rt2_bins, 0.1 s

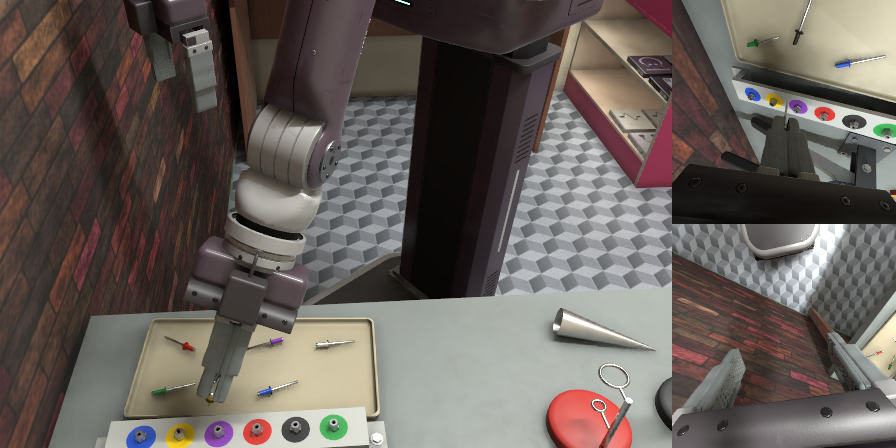R 412 -38 197, 0 0 -100, 0 100 0, 94. L 579 295 89, 55 15 -82, -64 71 -30, 4. Camera 698 606 542, -49 -59 -65, -77 64 0

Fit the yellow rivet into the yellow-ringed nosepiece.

0 128 128 128 128 128 128 0 134 126 129 148 122 116 245
